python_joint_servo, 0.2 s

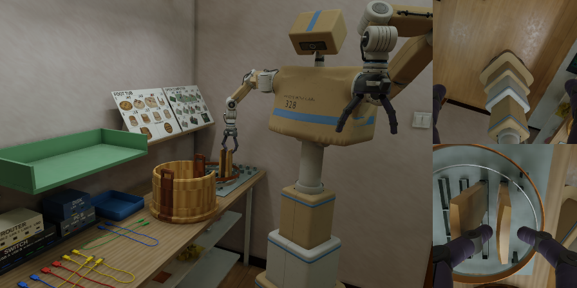R joints 82 124 -134 84 -39 9 -62, -68 -661 201, 0 0 -100, -40 91 0, 26, tips 0 -22 146, 0 21 146. L joints 156 44 -141 103 -84 41 -89, 335 399 561, 0 0 -100, 77 -64 0, 126, tips 0 75 146, 0 -74 147. Torso joints 738. Base. Camera 1189 829 716, -59 -77 -24, -80 61 2
right.servo_j([1.423, 2.169, -2.344, 1.467, -0.684, 0.165, -1.075])
right.gripper.move(0.026)
right.move_thumb(0.000, -0.022, 0.146)
right.move_index(0.000, 0.021, 0.146)
left.servo_j([2.717, 0.768, -2.456, 1.802, -1.473, 0.717, -1.556])
left.gripper.move(0.126)
left.move_thumb(0.000, 0.075, 0.146)
left.move_index(0.000, -0.074, 0.147)
torso.move(0.738)
base.move(0.000, 0.000, 0.000)

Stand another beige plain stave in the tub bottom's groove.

right.servo_j([1.432, 2.165, -2.357, 1.461, -0.678, 0.162, -1.075])
right.gripper.move(0.027)
right.move_index(0.000, 0.022, 0.146)
